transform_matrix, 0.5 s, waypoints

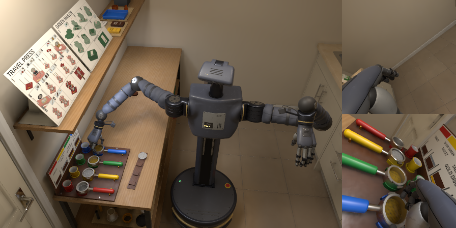R 113 -726 53, 0 0 -100, 94 -35 0, 38, tips 14 9 115, 15 81 115, 6 44 74, -10 40 63, -22 39 58. L 420 352 484, 0 0 -100, -100 0 0, 96, tips 15 12 123, 21 -106 124, 4 -106 125, -13 -107 122, -28 -104 102. Base. Camera 1293 -94 1440, -74 -9 -66, -12 99 -1
right matrix: 0.348 0.938 -0.002 0.113 0.937 -0.348 -0.004 -0.726 -0.004 0.000 -1.000 0.053; gripper: 0.038; thumb: 0.014 0.009 0.115; index: 0.015 0.081 0.115; middle: 0.006 0.044 0.074; ring: -0.010 0.040 0.063; little: -0.022 0.039 0.058
left matrix: 0.000 -1.000 0.000 0.420 -1.000 0.000 -0.001 0.352 0.001 0.000 -1.000 0.484; gripper: 0.096; thumb: 0.015 0.012 0.123; index: 0.021 -0.106 0.124; middle: 0.004 -0.106 0.125; ring: -0.013 -0.107 0.122; little: -0.028 -0.104 0.102
base: 0.000 0.000 0.000

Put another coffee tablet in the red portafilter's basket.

right matrix: 0.349 0.937 -0.002 0.113 0.937 -0.349 -0.003 -0.726 -0.004 -0.001 -1.000 0.090; gripper: 0.039; thumb: 0.014 0.009 0.114; index: 0.015 0.083 0.115; ring: -0.010 0.040 0.065; little: -0.021 0.039 0.059
left matrix: 0.000 -1.000 -0.001 0.420 -1.000 0.000 0.000 0.351 0.000 0.001 -1.000 0.484
